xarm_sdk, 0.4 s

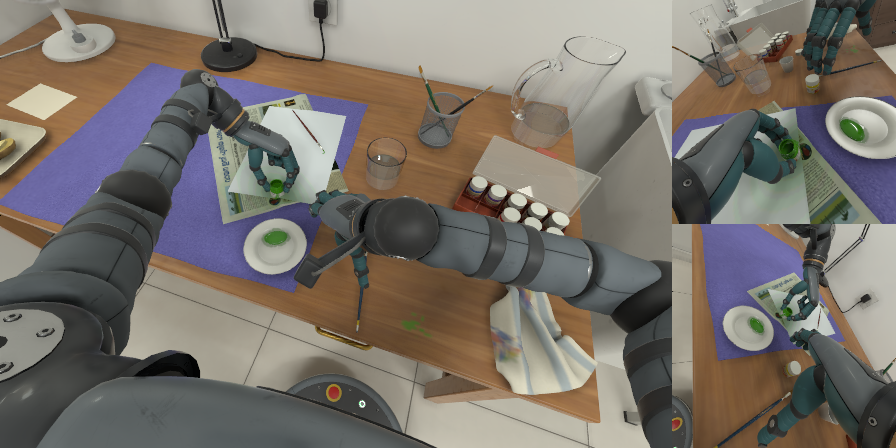R 344 96 827, 0 -1 -100, 66 75 -1, 96, tips 15 -30 113, 21 123 113, 4 123 114, -13 124 111, -28 118 91. L 466 275 775, -31 -14 -94, -41 91 0, 22, tips 15 -28 124, 24 -66 126, 6 -63 126, -10 -42 59, -22 -40 53. Camera 120 24 1281, 50 17 -85, 32 -95 0
right.set_servo_cartesian([344.4, 95.8, 827.4, -179.6, 0.0, 139.0])
right.set_gripper_position(850)
right.move_thumb(15.1, -29.7, 112.7)
right.move_index(21.1, 122.6, 112.7)
right.move_middle(4.0, 123.4, 114.3)
right.move_ring(-12.5, 123.9, 110.9)
right.move_little(-28.4, 118.0, 91.4)
left.set_servo_cartesian([466.2, 274.7, 775.4, -179.8, -20.0, -156.2])
left.set_gripper_position(195)
left.move_thumb(14.7, -27.7, 124.4)
left.move_index(23.7, -66.3, 125.9)
left.move_middle(6.0, -63.2, 125.5)
left.move_ring(-10.4, -41.5, 58.7)
left.move_little(-21.8, -40.4, 53.3)

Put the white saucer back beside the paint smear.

right.set_servo_cartesian([339.2, 173.4, 824.9, -180.0, -0.2, 138.3])
right.move_thumb(15.0, -29.8, 112.3)
right.move_index(21.0, 123.1, 112.8)
right.move_middle(4.1, 123.4, 114.2)
right.move_ring(-12.5, 124.1, 110.8)
right.move_little(-28.7, 119.5, 89.8)
left.set_servo_cartesian([466.1, 274.9, 775.3, -179.8, -20.0, -156.1])
left.set_gripper_position(64)
left.move_thumb(15.4, -35.6, 122.5)
left.move_index(22.7, -61.6, 124.8)
left.move_middle(5.9, -59.7, 124.3)
left.move_ring(-10.4, -41.6, 58.4)
left.move_little(-21.4, -40.4, 53.8)
